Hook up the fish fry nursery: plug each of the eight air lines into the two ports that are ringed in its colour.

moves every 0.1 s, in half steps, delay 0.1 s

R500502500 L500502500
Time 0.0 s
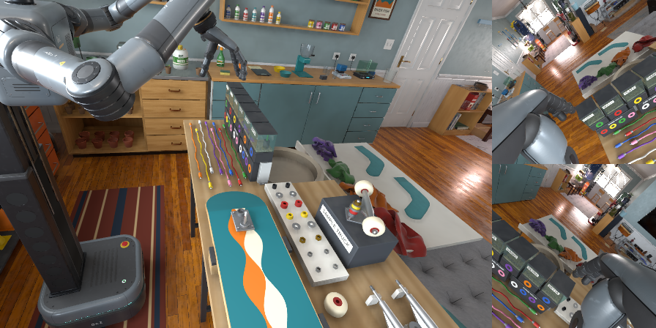C534 R487555454500600500594500534096t517487622i529606624m506607625r482607621e436549370 L444551558499600499406499466096t517513622i529394624m506393625r482393621e349547584

R496502475
R490502439
R484502416
R482500407
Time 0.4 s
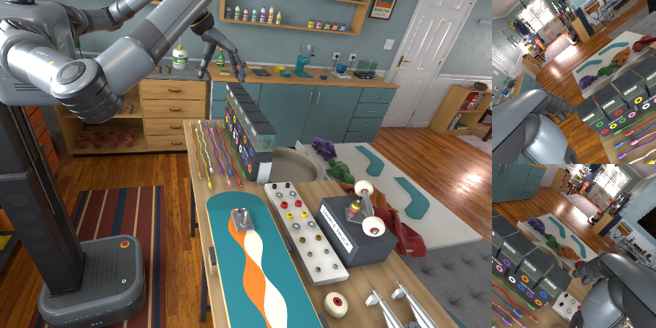C534 R486555446500600500594500534096t517487622i529606623m506607625r482607621e433548365 L445551559499600499406499466096t517513622i529394624m506393625r482393621e349547584

R482500407e434484433
R483502411e432486439
R486502414e429490446
R486504414e435500457
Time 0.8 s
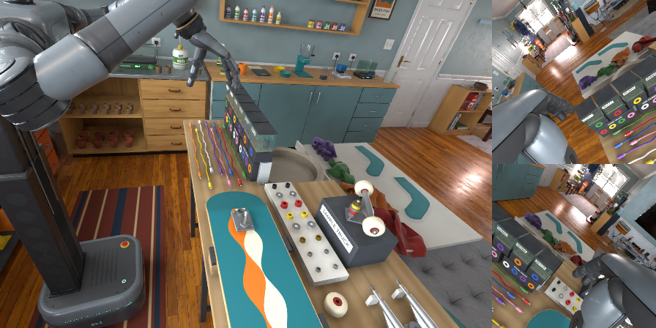C534 R482555428500600501594499534096t517487622i529606623m506607625r482607621e418546350 L444550558499600499406499467096t517513622i529394624m506393625r482393621e349547584

R484504413498500501500e447526468 Le506500498
R485502410
R484504408
R485504410
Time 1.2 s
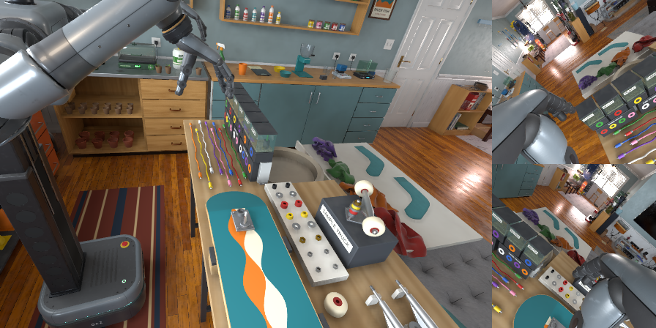C534 R478555407500600501594499534096t517487622i529606623m506607625r482607621e405551342 L444551559499600499406499466096t517513622i529394624m506393625r482393621e349548584

R488504427
R492504455
R495504471498502501500e469468484
R498504484e446418471
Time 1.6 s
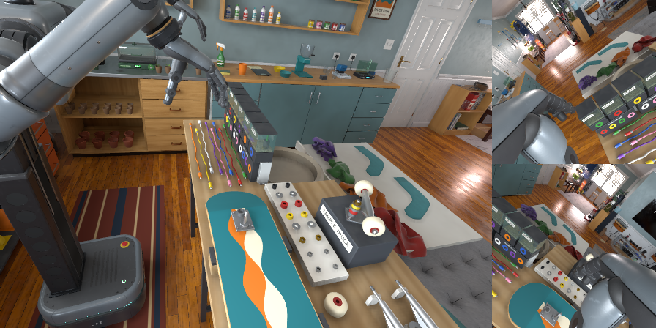C534 R476555393500600501594499534096t517487622i529606623m506607625r482607621e398560340 L444551558499600499406499466096t517513622i529394624m506393625r482393621e349548584

R498502497498500501500e465430482
Re492468496
R501502502
R503504500500500500500
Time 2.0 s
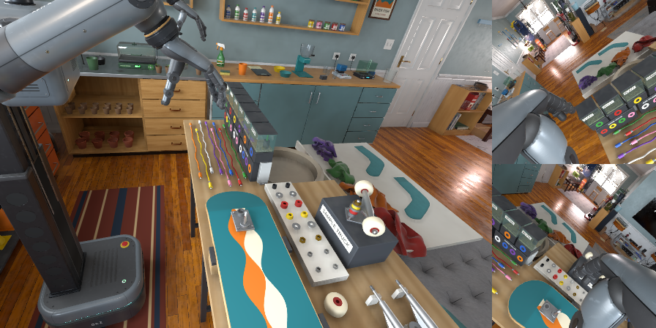C534 R475555392500600500594500534096t517487622i529606623m506607625r482607621e391549337 L444550558499600499406499466096t517513622i529394624m506393625r482393621e349548584

hold
hold
hold
R497504500
